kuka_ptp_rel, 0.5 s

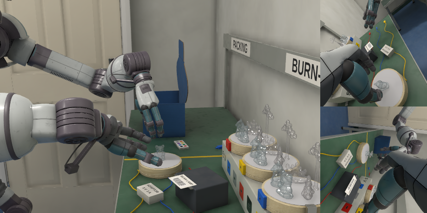R joints 24 76 2 98 -48 51 40, 694 -504 188, 85 18 -50, -23 97 -5, 119, tips 21 -14 152, 30 130 154, 6 130 154. L joints 87 15 -61 97 57 -72 -9, 707 -196 147, 17 1 -98, -24 97 -3, 56, tips 22 -20 153, 30 -96 155, 6 -97 154. Torso joints 442. Base. Camera 699 -1382 538, 3 97 -25, 100 -4 -2

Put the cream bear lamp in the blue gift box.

R: PTP_REL {A1 0.16, A2 -0.42, A3 -0.27, A4 -0.14, A5 0.43, A6 -1.45, A7 1.55}
L: PTP_REL {A1 0.83, A2 -1.59, A3 -0.85, A4 -1.95, A5 0.32, A6 -0.73, A7 -1.40}
L: GRIP(56.1)
